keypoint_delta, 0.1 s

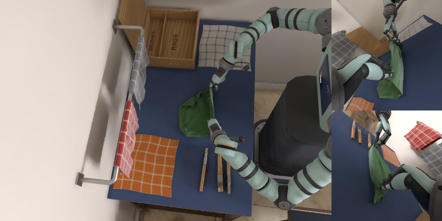R 115 1275 633, -10 99 -10, -72 -14 -68, 0, tips 10 38 105, 19 41 105, 1 43 107. L 90 1274 447, -3 96 27, 41 26 -87, 0, tips 15 -42 104, 20 -49 107, 3 -36 103. Base. Camera 1364, -8 92 38, 100 9 0

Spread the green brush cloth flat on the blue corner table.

R523522498500501500500501500t505519493i497488494m503490495 L522521497502501498502501498t500489495i496521492m501502499 B500500500
